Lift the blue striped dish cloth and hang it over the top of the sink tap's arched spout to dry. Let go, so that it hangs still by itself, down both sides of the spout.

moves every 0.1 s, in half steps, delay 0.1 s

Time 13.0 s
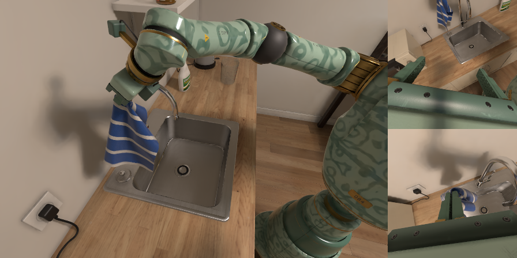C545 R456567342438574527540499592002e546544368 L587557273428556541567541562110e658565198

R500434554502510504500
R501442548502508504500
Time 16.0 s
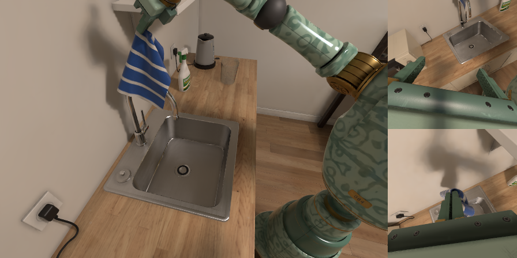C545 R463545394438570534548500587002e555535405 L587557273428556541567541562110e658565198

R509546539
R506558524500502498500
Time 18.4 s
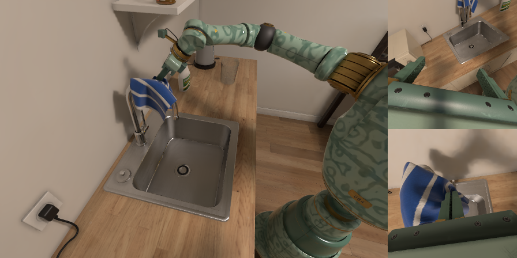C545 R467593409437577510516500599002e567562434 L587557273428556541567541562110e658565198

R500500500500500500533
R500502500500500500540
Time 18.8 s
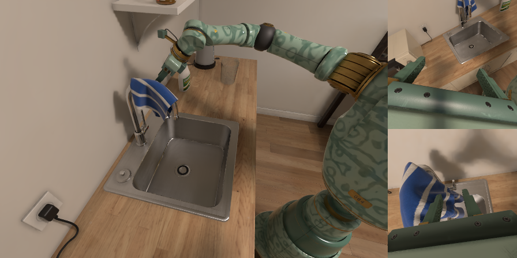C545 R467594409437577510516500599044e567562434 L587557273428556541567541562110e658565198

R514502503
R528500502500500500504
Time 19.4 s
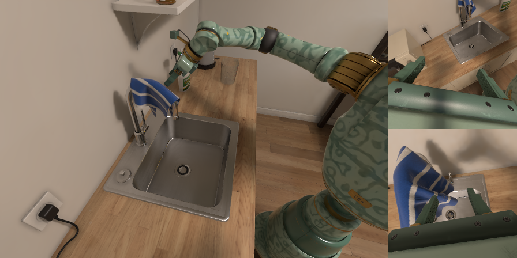C545 R479594410436576510516500599062e573567440 L587557273428556541567541562110e658565198

R574502499
R570502499
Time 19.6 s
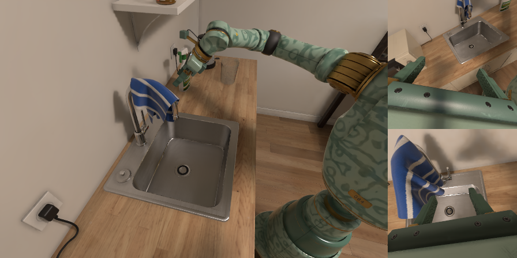C545 R487594410436576510516500599067e578570443 L587557273428556541567541562110e658565198

R556502500e535534516
R542500499e521524509
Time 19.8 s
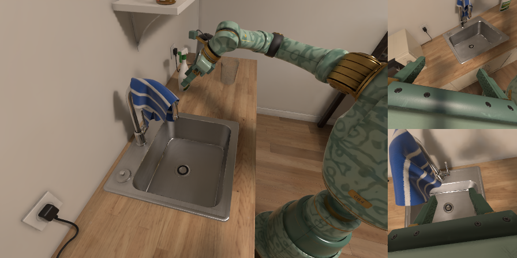C545 R494594410436576511516500599067e583573446 L587557273428556541567541562110e658565198

R522500498
R508502499500500498503
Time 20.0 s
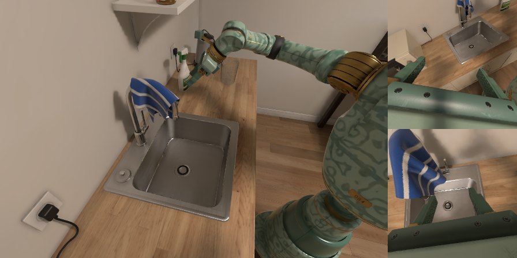C545 R498594410436577511516500599067e586576447 L587557273428556541567541562110e658565198

hold
hold
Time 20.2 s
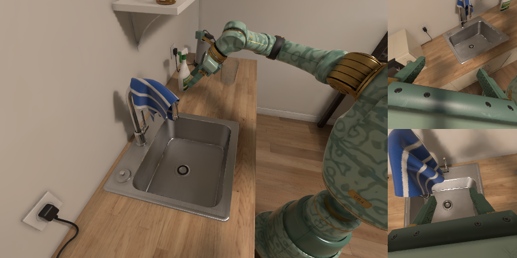C545 R498594410437577510516500599070e586577447 L587557273428556541567541562110e658565198

hold
hold
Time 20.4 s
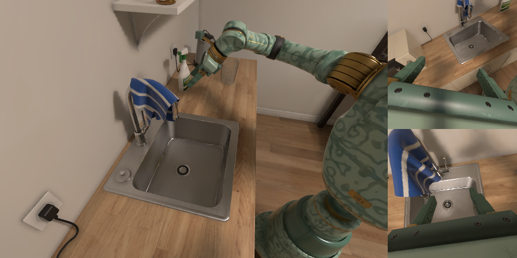C545 R498594410437577510516500599070e586577447 L587557273428556541567541562110e658565198

hold
hold
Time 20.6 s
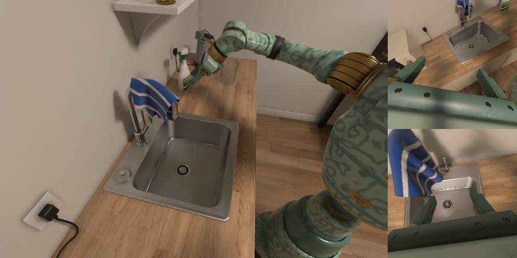C545 R498594410437577510516500599070e586577447 L587557273428556541567541562110e658565198

hold
hold
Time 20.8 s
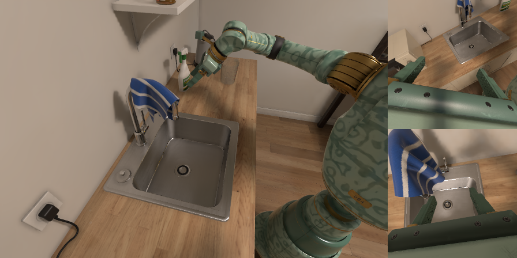C545 R498594410437577510516500599070e586577447 L587557273428556541567541562110e658565198

hold
hold
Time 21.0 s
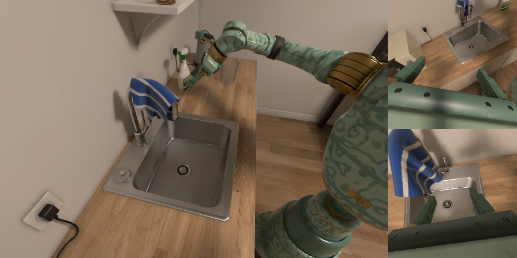C545 R498594410437577510516500599070e586577447 L587557273428556541567541562110e658565198

hold
hold
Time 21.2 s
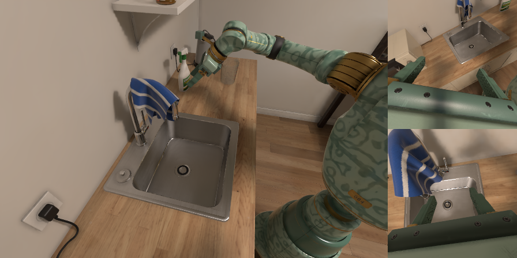C545 R498594410437577510516500599070e586577447 L587557273428556541567541562110e658565198

hold
hold
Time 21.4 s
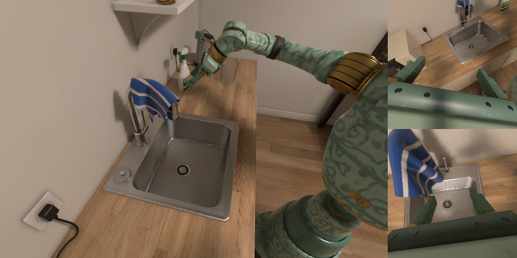C545 R498594410437577510516500599070e586577447 L587557273428556541567541562110e658565198

hold
hold
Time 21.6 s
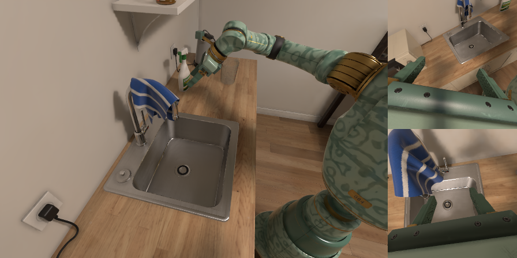C545 R498594410437577510516500599070e586577447 L587557273428556541567541562110e658565198

hold
hold
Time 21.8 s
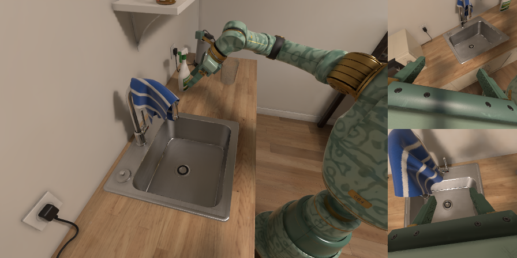C545 R498594410437577510516500599070e586577447 L587557273428556541567541562110e658565198

hold
hold
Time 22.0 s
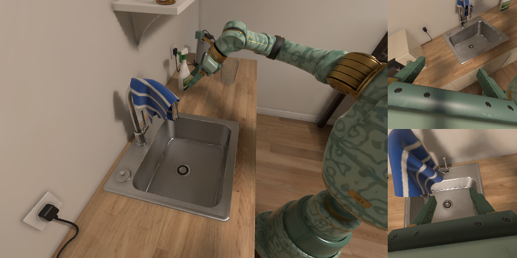C545 R498594410437577510516500599070e586577447 L587557273428556541567541562110e658565198

hold
hold
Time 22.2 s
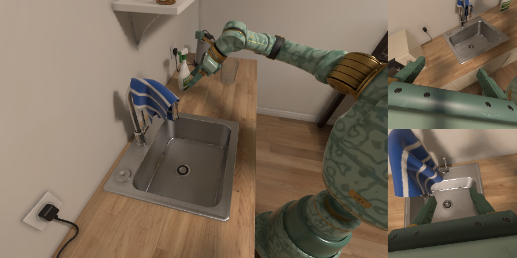C545 R498594410437577510516500599070e586577447 L587557273428556541567541562110e658565198

hold
hold
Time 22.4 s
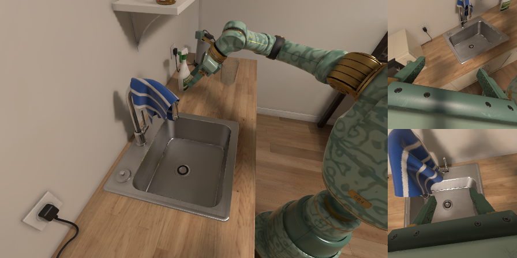C545 R498594410437577510516500599070e586577447 L587557273428556541567541562110e658565198

done
